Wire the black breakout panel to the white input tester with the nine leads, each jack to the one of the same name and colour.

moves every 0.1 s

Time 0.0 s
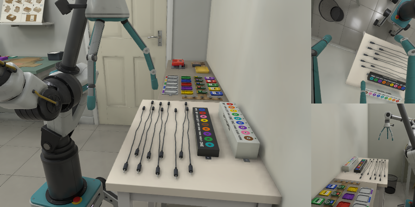C522 R480542368500600500525500597175t500404700i583548700m417548700e396495349

R499499501
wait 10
R500499502
hold
Re501497497
hold
R499499501e499493497
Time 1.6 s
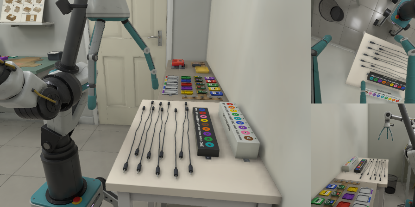C522 R480542369500600500525500597175t500404700i583548700m417548700e396494349

R499500501e499492497
Re499491497
Re499490496
Re499489496
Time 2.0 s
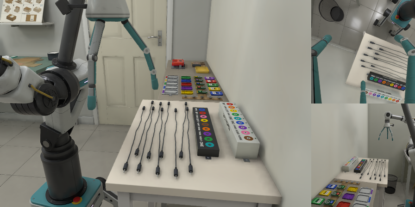C522 R480542368500600500525500597175t500404700i583548700m417548700e395491349

Re499487496
Re498485496
Re498484497
Re498483497
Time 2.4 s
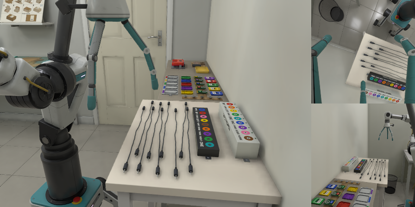C522 R480542368500600500525500597175t500404700i583548700m417548700e394486349

Re499482497
Re499481496
R499500501e499479496
Re499478496
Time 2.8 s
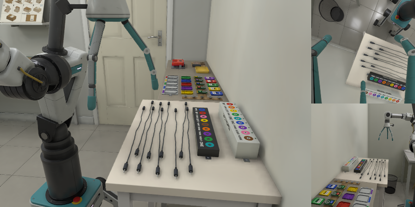C522 R480542368500600500525500597175t500404700i583548700m417548700e393480349

Re499477496
Re500477496
Re501476496
Re501475496
